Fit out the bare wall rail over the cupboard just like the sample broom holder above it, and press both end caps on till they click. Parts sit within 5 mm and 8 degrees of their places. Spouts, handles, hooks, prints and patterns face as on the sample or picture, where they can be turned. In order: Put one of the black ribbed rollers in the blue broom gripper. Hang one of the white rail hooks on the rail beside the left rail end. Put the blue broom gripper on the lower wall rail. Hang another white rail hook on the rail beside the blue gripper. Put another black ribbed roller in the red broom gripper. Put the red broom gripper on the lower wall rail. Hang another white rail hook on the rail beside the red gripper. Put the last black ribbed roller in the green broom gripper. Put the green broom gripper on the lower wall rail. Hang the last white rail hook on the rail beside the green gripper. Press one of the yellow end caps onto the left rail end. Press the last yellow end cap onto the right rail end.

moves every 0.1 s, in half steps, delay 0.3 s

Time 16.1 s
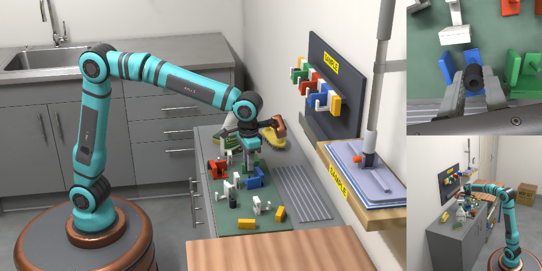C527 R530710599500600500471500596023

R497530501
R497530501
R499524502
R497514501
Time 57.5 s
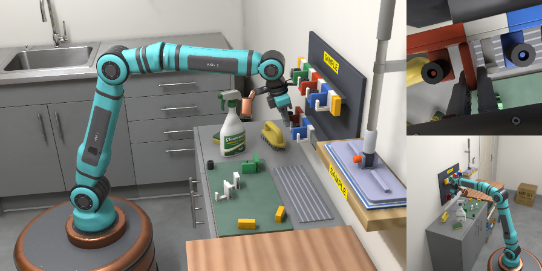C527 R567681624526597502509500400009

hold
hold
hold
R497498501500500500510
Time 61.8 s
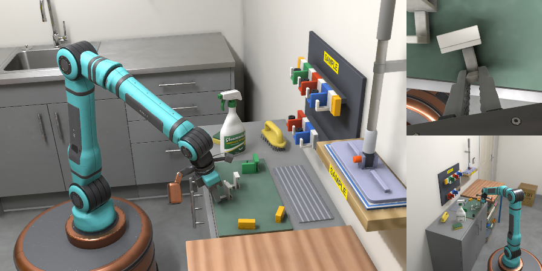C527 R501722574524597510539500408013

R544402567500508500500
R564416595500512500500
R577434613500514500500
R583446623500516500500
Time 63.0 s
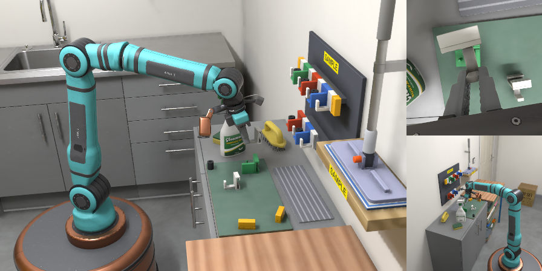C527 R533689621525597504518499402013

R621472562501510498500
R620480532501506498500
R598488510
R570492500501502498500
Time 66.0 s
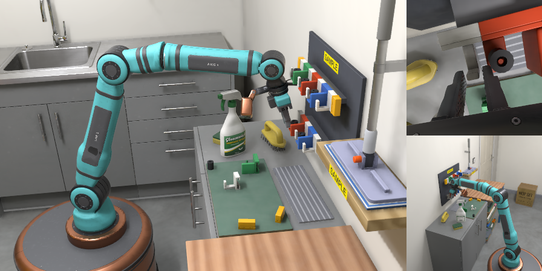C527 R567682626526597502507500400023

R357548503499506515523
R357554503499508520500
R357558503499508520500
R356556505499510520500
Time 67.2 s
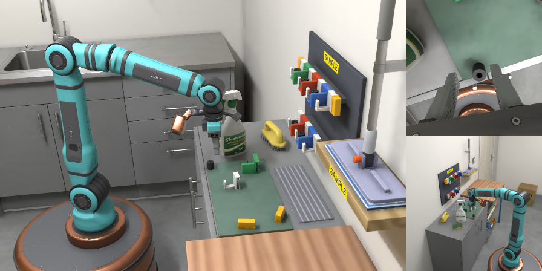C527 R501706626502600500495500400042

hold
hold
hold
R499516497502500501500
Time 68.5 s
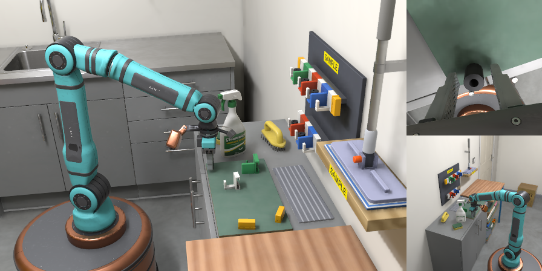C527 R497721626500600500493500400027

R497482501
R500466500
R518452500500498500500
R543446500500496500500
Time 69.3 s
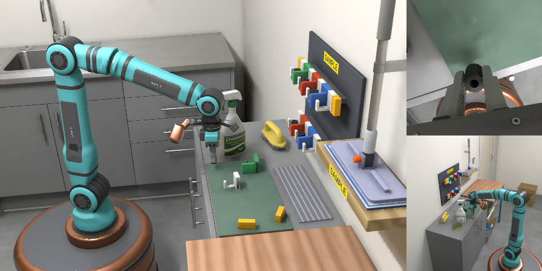C527 R501713626500600500495500400021

R607476497
R571490498501494498500
R536506500
R513512500
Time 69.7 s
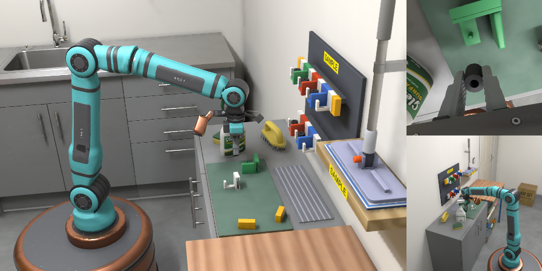C527 R526706625499600500502500400021

R504510502
R499504502
hold
hold
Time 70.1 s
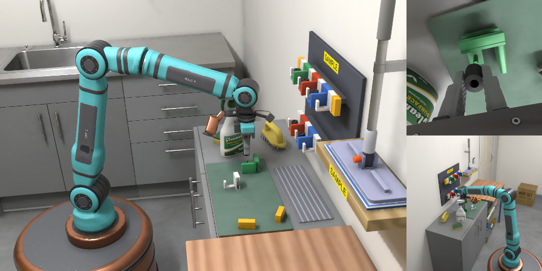C527 R530707625499600501504501400021

R499516497498500499500
R500532496496500498500
R500538496
R498530499
R497528501
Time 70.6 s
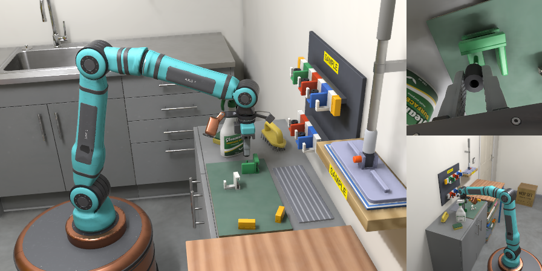C527 R531708625500600501504501400021

R497530501
R497532501
R497526501
hold
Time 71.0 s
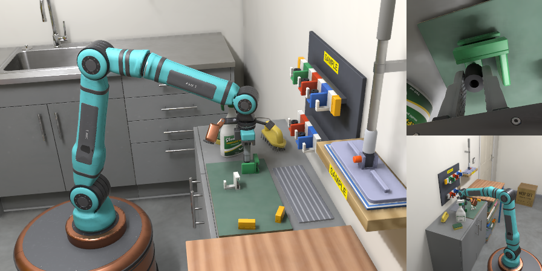C527 R531715624500600499504499400021

hold
R499500502
hold
hold
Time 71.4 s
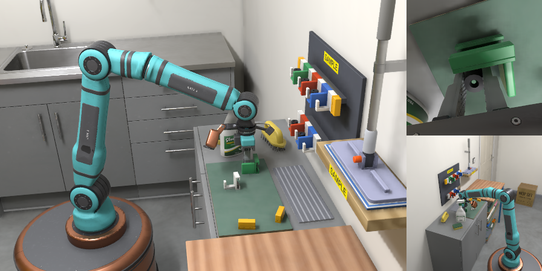C527 R531720624500600499504499400021

R497500501501500498512
hold
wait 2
R499488502
R499474502
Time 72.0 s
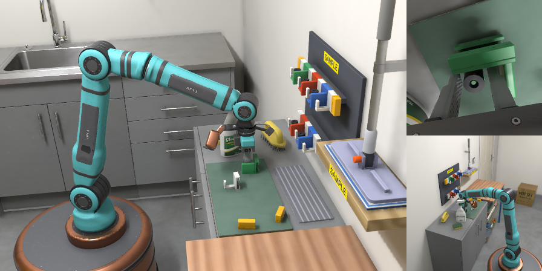C527 R531720624501600500504500400033

R498456499499500497500
R495442493500500491500
R485436477499500479500
R470436453500500464500
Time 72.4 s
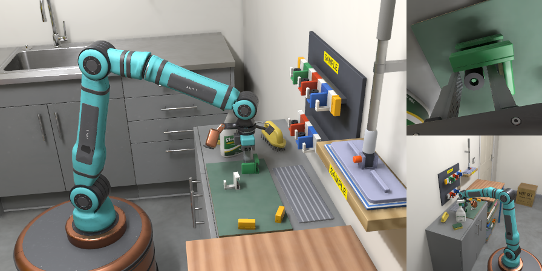C527 R531718624501600500504500400033

R465452446500500460490
R471474456500500469500
R486498475500500482500
R496514491
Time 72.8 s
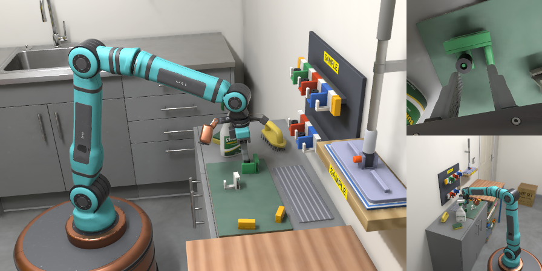C527 R528708619514599500504500400033

R499514497500500496500
hold
hold
hold
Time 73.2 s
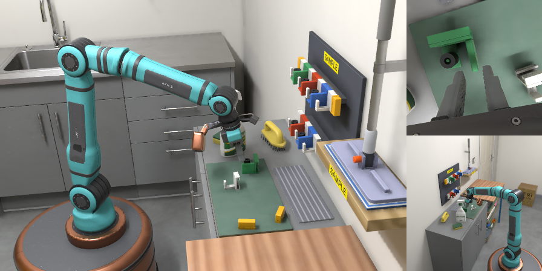C527 R525708614525597501504500400023

R502524501
R504550502
R506570501
R504566500
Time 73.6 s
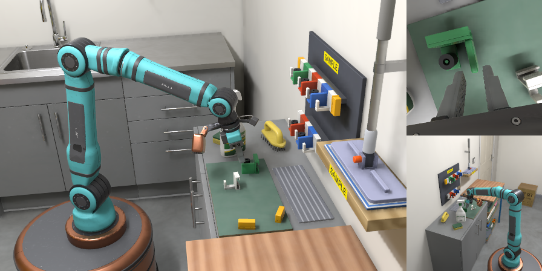C527 R526708614526596501504500400023

R502546501
R501526503500500500477
R499510502
hold
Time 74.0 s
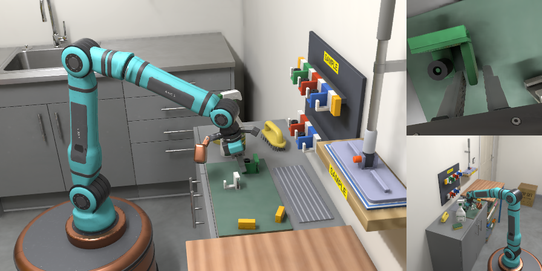C527 R527720614526597501504500400023

hold
R499498502
R499480502
R501458503
R509420509500498500500
R521392520
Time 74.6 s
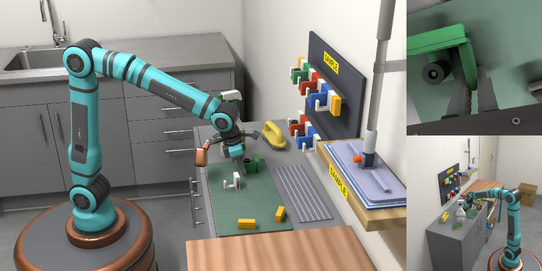C527 R527722614526597501504500400009

R543380538
R566384556500496500500
R583396571
R593406577501496498500
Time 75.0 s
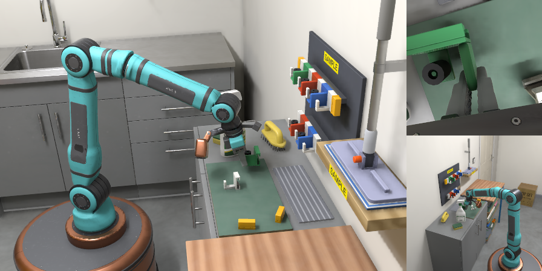C527 R529711615526597501505500400009

R595412578501496498500
R596422572
R596442549501496498500
R594466523
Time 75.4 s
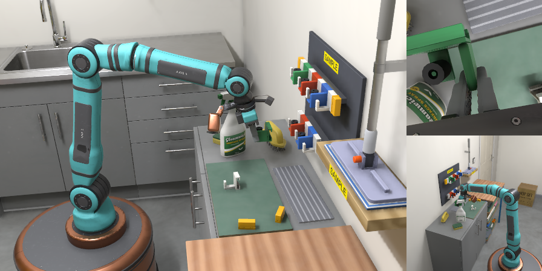C527 R542693626525597501506499400009

R579484504
R559492499
R531494500
hold
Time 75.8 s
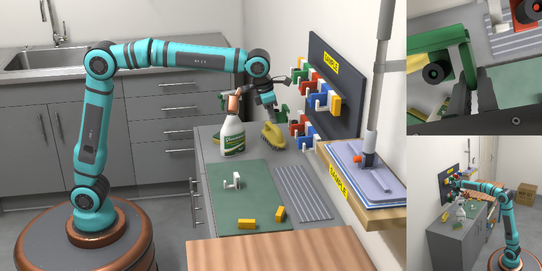C527 R561682635525597502508500400009

hold
hold
R499496497
R499496493
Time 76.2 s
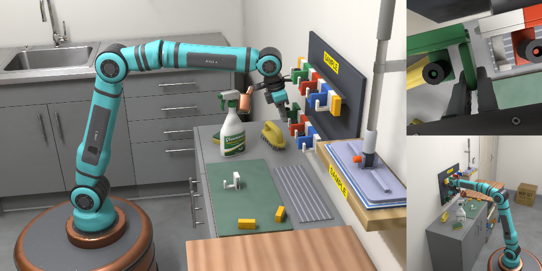C527 R566681635526597502508500400009

R499494488
R498496486
R500496482
R501498476
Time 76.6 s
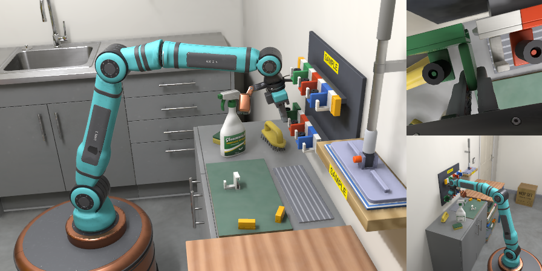C527 R567681634526597502508500400009

R502496465500502500500
R501496454
R501496445
R501496440
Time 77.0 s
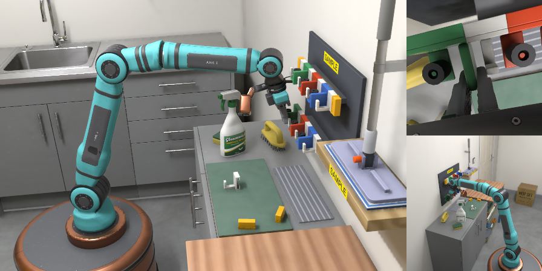C527 R567681631526597502509500400009

R501496449
R501496462
R499496479
hold
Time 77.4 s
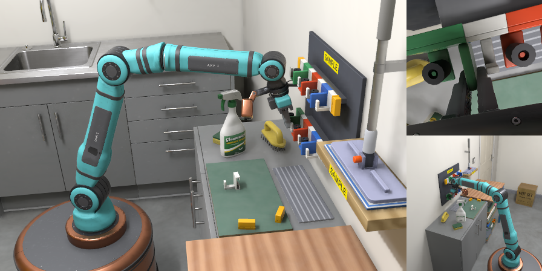C527 R568681621526597502508500400009

hold
hold
R497498501500500500510
R497498501500500500509
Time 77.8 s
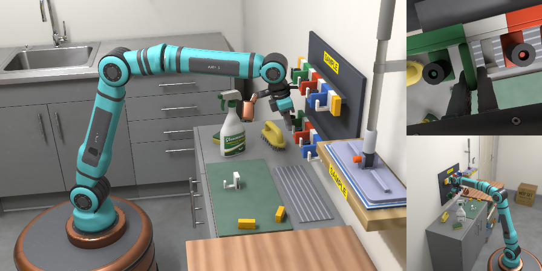C527 R568681617526597502508500400009

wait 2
R490498502
R472498502
R443502493
R410508483500498500500
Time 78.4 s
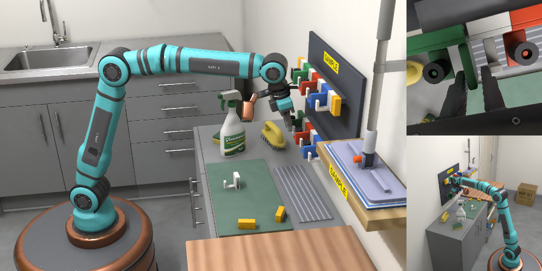C527 R568681617526597502508500400019

R388522469
R379534456500496500500
R376544448500494500514
R376548443500492500500
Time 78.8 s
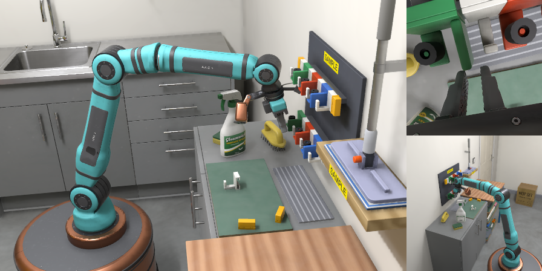C527 R558683615526597502508500400018

R374550444499492502500
R375550445499494502500
R376550443499494502500
R377550442500494500500
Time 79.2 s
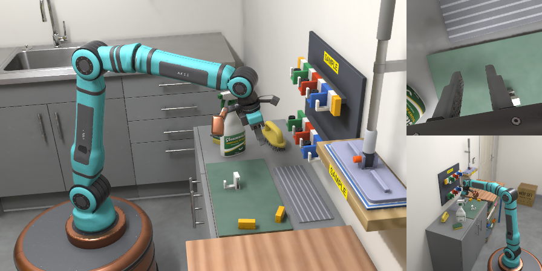C527 R537690606526596504512500401032

R391548449
R416546462499496502500
R448540478
R475534487
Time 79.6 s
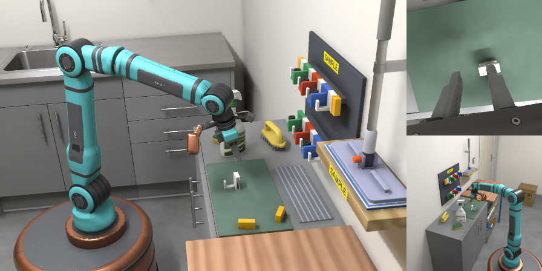C527 R518699597526596505516501401032

R491524495
hold
hold
hold
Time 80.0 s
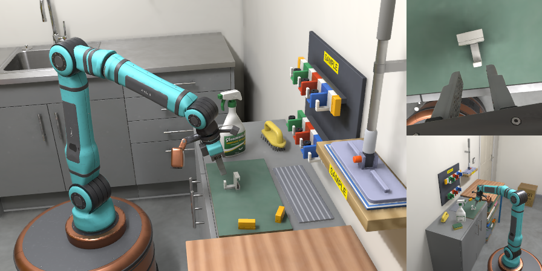C527 R507706592525597505517501402032

R499514502
R502534501498502499500
R504556500
R506564501
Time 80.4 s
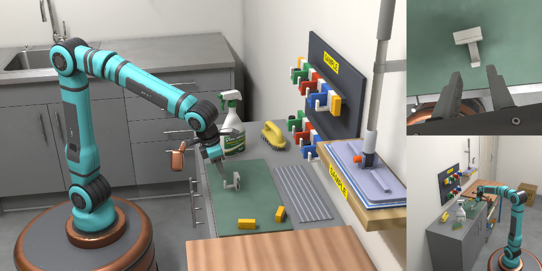C527 R507708591525597505517500402032

R506554501
R504538502
R500520500
R499510502500500500468
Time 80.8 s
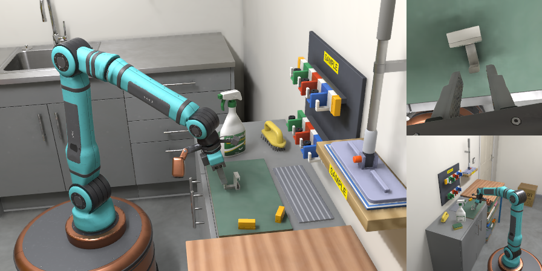C527 R508718591525597504516500401032

hold
hold
hold
R497494501
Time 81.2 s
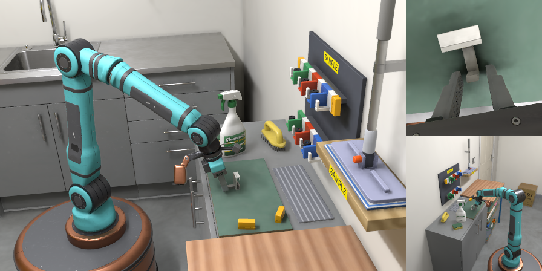C527 R508722591525597504516500401013

R497478501
R500458504
R511438519
R526426538
R549422566499502497500
